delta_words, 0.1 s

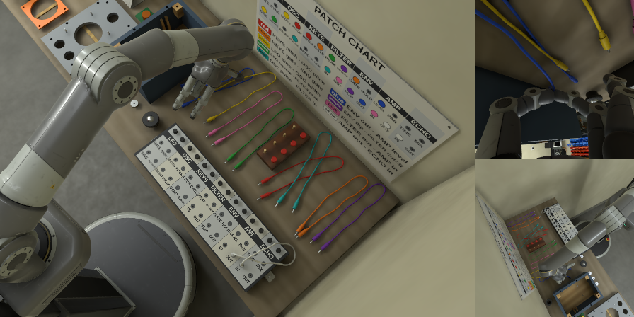R -155 1128 627, -47 88 2, -25 -11 -96, 0, tips 0 -12 158, 30 97 175, 0 6 162, -30 97 175. Base. Camera 1184, -2 95 32, 100 2 0

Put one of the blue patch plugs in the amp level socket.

R down 1 tipaway 0t500506496i500498501m500489493r500499500 B500500500
